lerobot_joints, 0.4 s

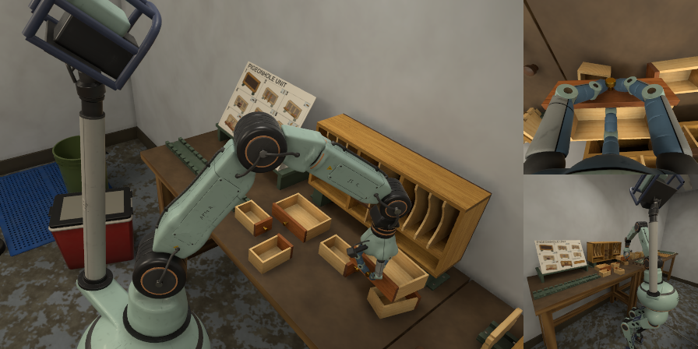R joints 41 22 92 8 57 -85, 391 -334 118, 3 -1 -100, 76 65 1, 11, tips 0 -13 145, 12 6 145, -11 7 146. Torso joints 230. Base. Camera -397 -597 943, 63 53 -57, 68 -73 6
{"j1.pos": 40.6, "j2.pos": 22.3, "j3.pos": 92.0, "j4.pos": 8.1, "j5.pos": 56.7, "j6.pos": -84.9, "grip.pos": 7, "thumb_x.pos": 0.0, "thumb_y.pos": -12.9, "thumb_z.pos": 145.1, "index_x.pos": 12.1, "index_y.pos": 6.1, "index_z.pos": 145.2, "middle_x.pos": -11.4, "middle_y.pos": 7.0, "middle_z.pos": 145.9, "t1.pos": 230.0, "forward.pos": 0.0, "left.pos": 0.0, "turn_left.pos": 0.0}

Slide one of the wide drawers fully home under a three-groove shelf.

{"j1.pos": 38.8, "j2.pos": 25.7, "j3.pos": 85.8, "j4.pos": 7.6, "j5.pos": 59.0, "j6.pos": -91.1, "grip.pos": 0, "thumb_x.pos": 0.0, "thumb_y.pos": 3.6, "thumb_z.pos": 135.5, "index_x.pos": -10.2, "index_y.pos": -5.5, "index_z.pos": 129.2, "middle_x.pos": 12.5, "middle_y.pos": -7.0, "middle_z.pos": 128.9, "t1.pos": 230.0, "forward.pos": -0.1, "left.pos": 0.3, "turn_left.pos": 0.0}
